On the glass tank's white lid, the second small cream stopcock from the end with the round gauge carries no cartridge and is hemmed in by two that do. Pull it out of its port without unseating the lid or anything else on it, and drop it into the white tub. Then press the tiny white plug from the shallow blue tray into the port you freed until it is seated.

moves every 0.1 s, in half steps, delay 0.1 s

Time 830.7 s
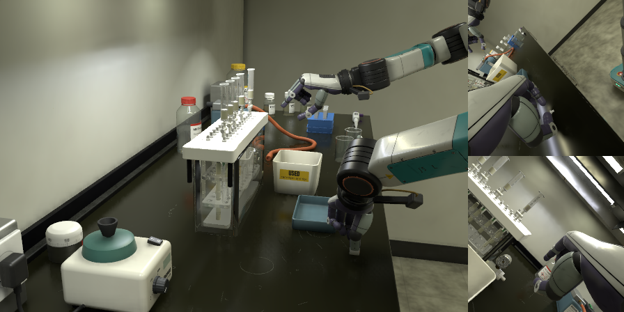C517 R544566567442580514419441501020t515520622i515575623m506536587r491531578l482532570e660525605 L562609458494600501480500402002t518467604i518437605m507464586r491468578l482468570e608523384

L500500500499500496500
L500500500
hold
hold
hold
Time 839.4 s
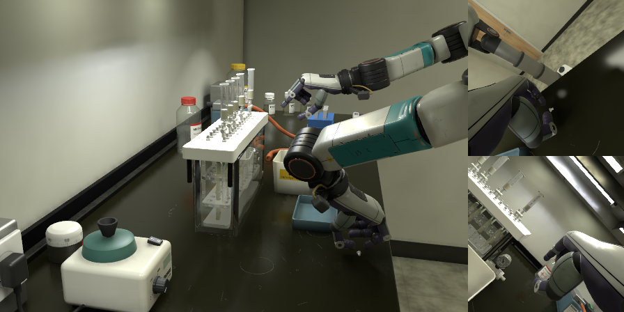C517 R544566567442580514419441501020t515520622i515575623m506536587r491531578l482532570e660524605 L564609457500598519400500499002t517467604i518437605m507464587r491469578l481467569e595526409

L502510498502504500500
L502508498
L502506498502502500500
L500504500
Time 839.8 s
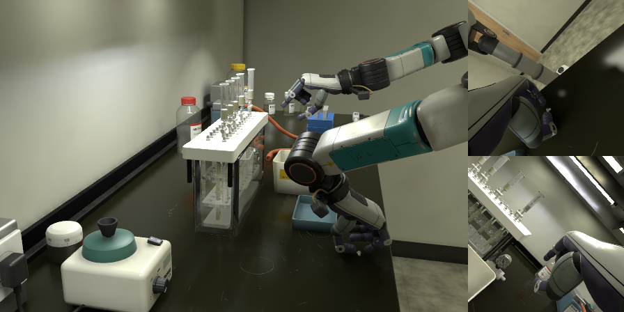C517 R544566567442580514419441501020t515520622i515575623m506536587r491531578l482532570e660524605 L565611457500598520400500500002t517467604i518437605m507464587r491469578l481467569e596527409

L500502500
hold
hold
Lt500497500i500503500l501500501
Lt500495500i500504500
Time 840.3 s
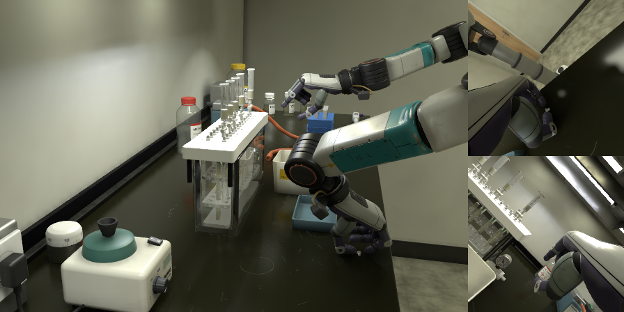C517 R544566567442580514419441501020t515520622i515575623m506536587r491531578l482532570e660524605 L565612457500598521400500501002t517467604i518437604m507464587r491469578l481467569e596528410

L500502500i500504500
Li500504499
Li501504499
Lt500499500i501504499
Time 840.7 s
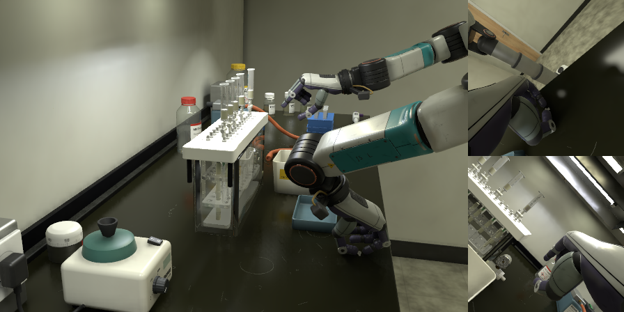C517 R545565567442580514419441501020t515520622i515575623m506536587r491531578l482532570e660524605 L565612457500598520400500501000t517462604i519441604m507464587r491468578l482467570e596528410

Lt500498500i500504499
Lt500497500i500504499
Lt500500499i500501500m500500499
Lt501499498i501503498m500501496r500501496l501501497
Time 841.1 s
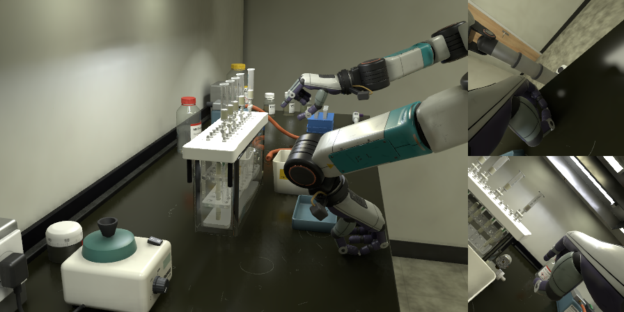C517 R544566567442580514419441501020t515520622i515575623m506536587r491531578l482532570e660524605 L564612457500598520400500501000t517461604i519445603m507464587r491468578l482467570e596528410

Lt501498498m500502496l501501496
L500500500t501496498i501504498m500502496r500501496
Lt500497499i500503499m500502496r500501496l501501496
Li500502499m500502496r500501496l501501496
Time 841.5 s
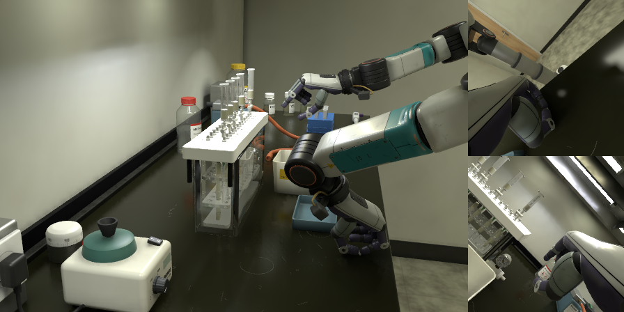C517 R544566567442580514419441501020t515520622i515575623m506536587r491531578l482532570e660525605 L565612457500598520400500501000t518461603i520446603m507466582r492469574l483468566e596528410

Lm500501496r500501496
Lr500501496
Lr500500497
L500500500500502500500
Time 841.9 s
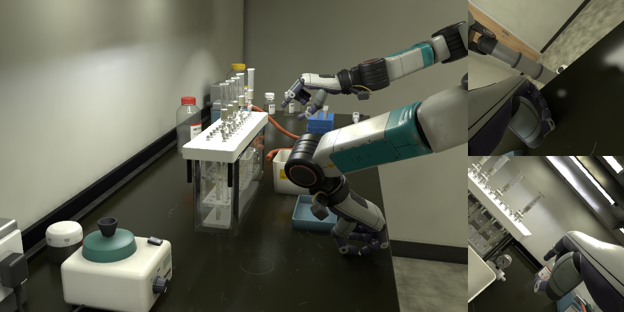C517 R544566567442580514419441501020t515520622i515575623m506536587r491531578l482532570e660525605 L565612457500598521400500501000t518461604i520446603m507467578r492471571l483469562e596528410

hold
hold
L500498500
L502496500
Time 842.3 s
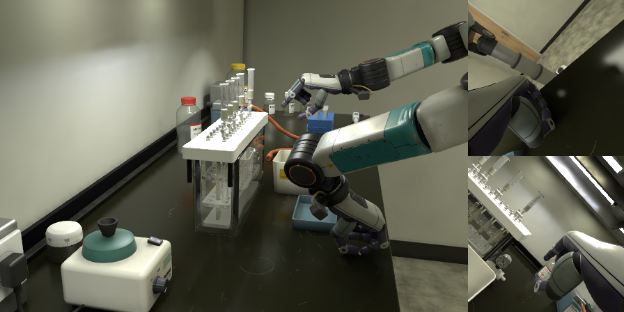C517 R544565567442580514419441501020t515520622i515575623m506536587r491531578l482532570e660525605 L564612457501598520400500502000t518461604i520446603m507467577r492470570l483469562e596528410

L502492500
L500488500t500498499
L500486500m500499500r500500499l500500502
L500484500
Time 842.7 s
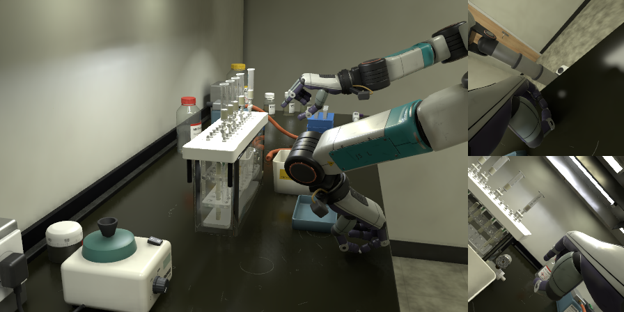C517 R544566567442580514419441501020t515520622i515575623m506536587r491531578l482532570e660525605 L565610457500598520400500502000t518461604i520446603m507467577r492470570l483469562e596527409

L500480500
L500478498e496484491
L502482498
R502498500
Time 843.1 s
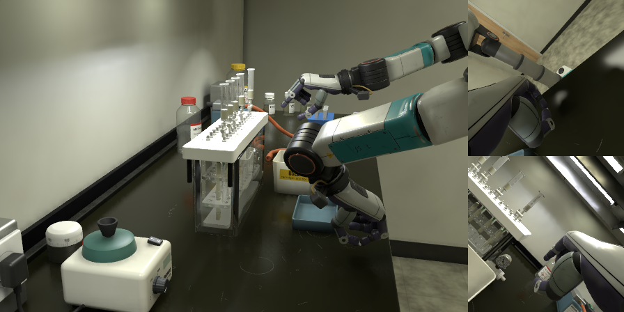C517 R544566567442580514419441501020t515520622i515575623m506536587r491531578l482532570e660525605 L564607457500598520400500502000t518461604i520446603m507466577r492470570l482470562e595525407

R502498500
R500500502
hold
L500486500
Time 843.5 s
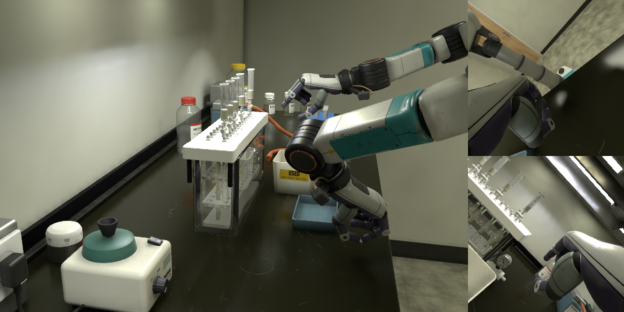C517 R544566567442580514419441501020t515520622i515575623m506536587r491531578l482532570e660525605 L564606457501598520400500502000t518461604i520446603m507466577r492470570l482470563e595524407

R502498500 L498464500
L493452503502492500500
L493458507504482501500
L492464509506474503500
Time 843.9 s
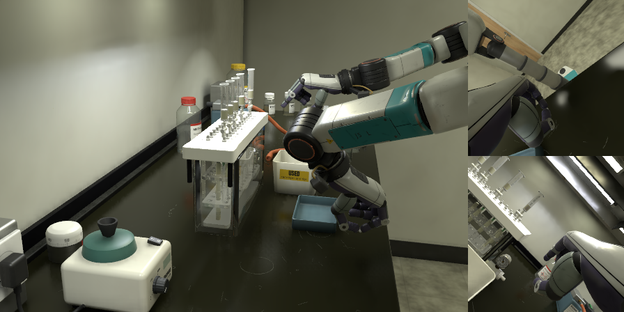C517 R544566567442580514419441501020t515520622i515575623m506536587r491531578l482532570e660525605 L564599458500598521400500499000t518461604i520446603m507466577r492470570l482470563e595521405

L490468508508468503500
L490472512509464504500
L487472514509464504500e514488466
L488472512509464504500e514486466
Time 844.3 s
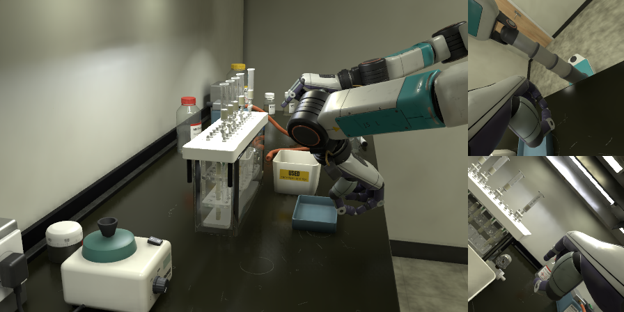C517 R544565567442580514419441501020t515520622i515575623m506536587r491531578l482532570e660525605 L561592460492596525403498476000t518461604i520446603m507466577r492470570l482470563e597519398

L490472512509466504500e516488466
L491472515509466504500
L489472516509464504500
L489474516509464504500t500499500m500500501r499500500
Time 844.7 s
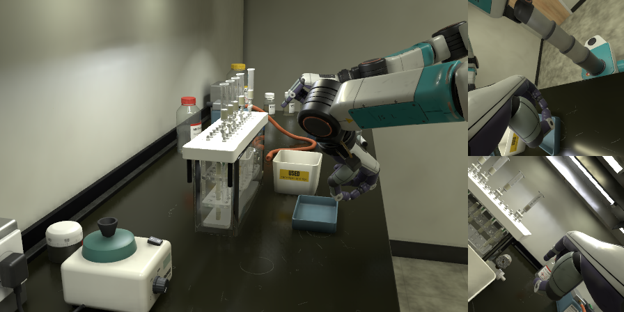C517 R544565567442580514419441501020t515520622i515575623m506536587r491531578l482532570e660524605 L558586463482594528413498451000t518461604i520446603m507466577r492470570l482470563e601517391

L488476518509464506500
L488476522509466508500
L484472530510468510500t500497499
L480468541512472514500r500500499l501499501
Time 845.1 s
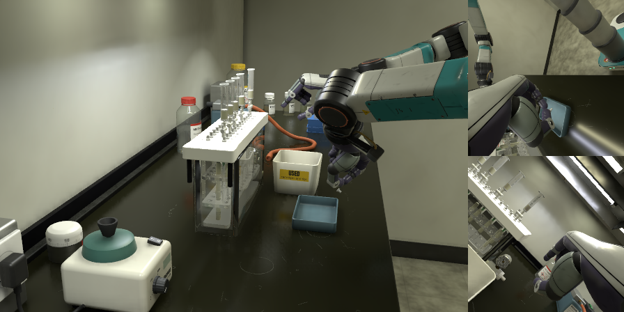C517 R544566567442580514419441501020t515520622i515575623m506536587r491531578l482532570e660524605 L555580468470591527430498429000t518461604i520447602m507466578r491470570l482470563e604516385

L476464554510474520500i500501500e496486499
L474464564509474526500t500498499i500502499m500500499
L473466570509476526500t500497499m500500498r500500498l501500499
L471470570511476527500t500497498i500503498m500501497r500500496
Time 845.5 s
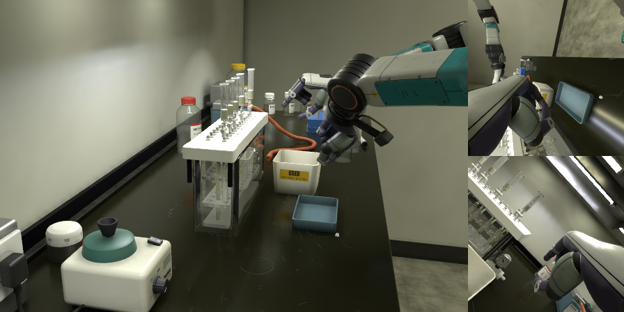C517 R545565568442580515419441501020t515520622i515575623m506536587r491531578l482532570e660524605 L549573479452584526447495415000t518459604i520447602m507466578r492470570l482469563e604513385

L469470569511476527500t500498499i500501499l501500498
L471470570509476526500m500500499r500500498l501500500
L472468574509476526500m500500501r499500500l501500502
L472470574511476527500m500499502r500500501
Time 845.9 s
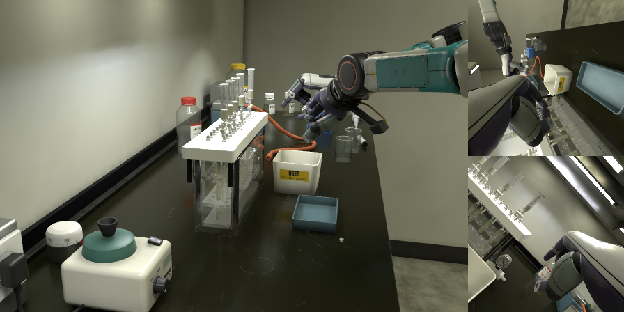C517 R544565567442580514419441501020t515520622i515575623m506536587r491531578l482532570e660525605 L541566494432570521464493407000t517459603i520447602m507467575r492470568l482469561e599513392

L466470571511474527500
L465474567509476528500m500500502
L466482561504482531500
L468490553502488535500l501499501
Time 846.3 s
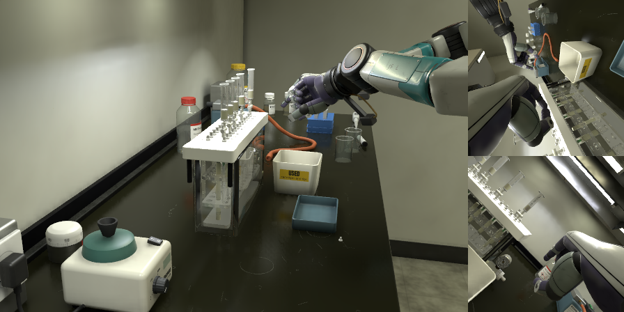C517 R544565567442580514419441501020t515520622i515575623m506536587r491531578l482532570e660524605 L533558510417554513482496402000t517459604i520447602m507466577r492470570l483469562e597526405

L467494545500492535500
L466496539500492531500
L465500536499494526500
L461504533498496520500
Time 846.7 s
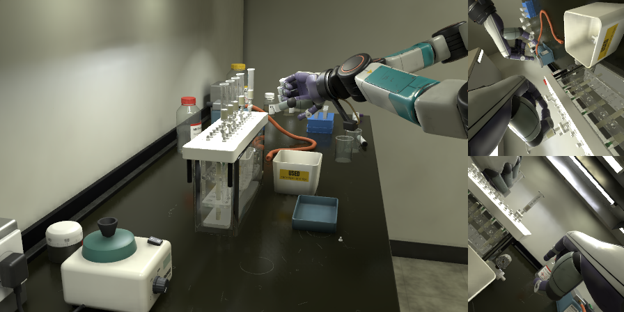C517 R544565567442580514419441501020t515520622i515575623m506536587r491531578l482532570e660524605 L525555521406532507490494401000t517459604i520447602m507467578r492470570l483469563e598536419

L458506529498498512500
L459508523499498506500
L462510519497498504500
L469512515
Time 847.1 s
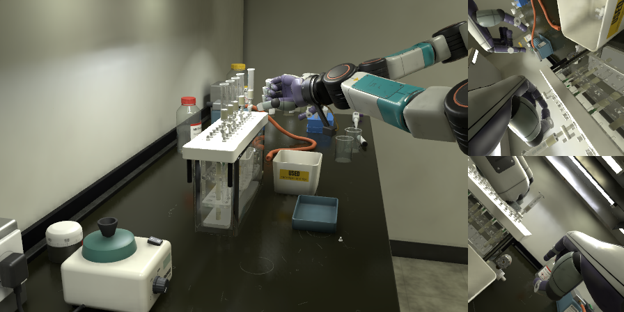C517 R545565567442580514419441501020t515520622i515575623m506536587r491531578l482532570e660524605 L516556527403522505493492401000t517459604i520447602m507467578r492470570l483469563e598539429

L478510508
L487506502
hold
hold
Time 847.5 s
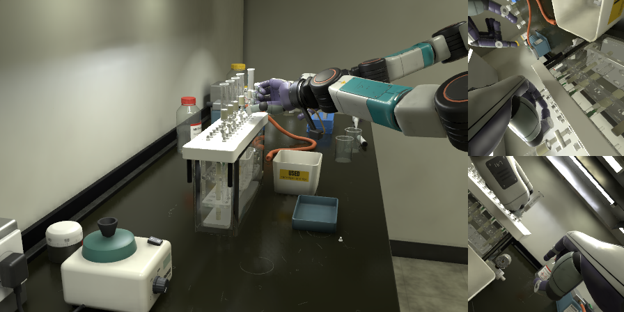C517 R544565567442580514419441501020t515520622i515575623m506536587r491531578l482532570e660524605 L511559530402522504494491401000t517459604i520447602m507467578r492470570l483469563e597538434

R500500498
hold
L509496498
L524488492
L540482483503500496500
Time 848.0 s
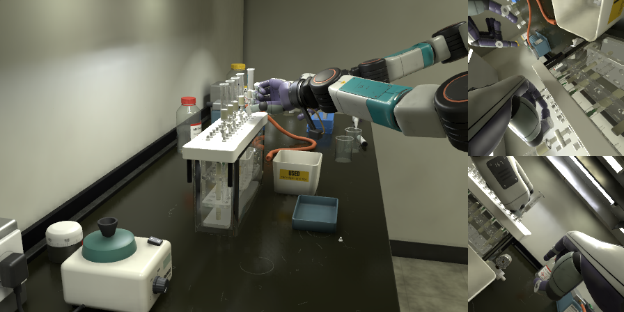C517 R544566567442580514419441501020t515520622i515575623m506536587r491531578l482532570e660525605 L511558530402522504494491401000t517459604i520447602m507467578r492470570l483469563e597538434

L556480472505498487500
L562484452504496478500
L556492429502496476500
L547500411501498474500t500500499i500501500m500499501r499500500l501500502
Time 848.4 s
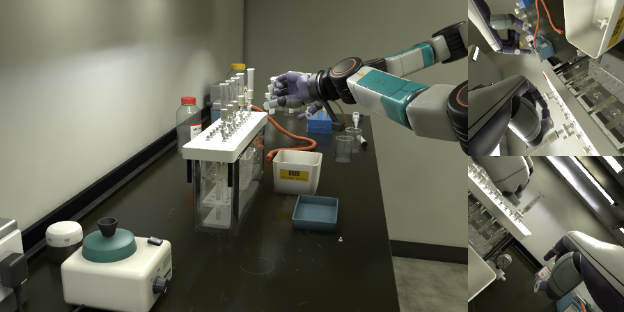C517 R544566567442580514419441501020t515520622i515575623m506536587r491531578l482532570e660525605 L522555523405530503495494400000t517459604i520447602m507467578r492470570l483469563e598538423

L540506404501500472500t500503500i499496501m500499503r499499503l500500504
L537508401501500472500t500507502i498492503r499499507l500499506
L535508399501498474500t500508502i498491503m499499503l500499506
R500498500 L529512398499498473500m499499503r500499504l500499505
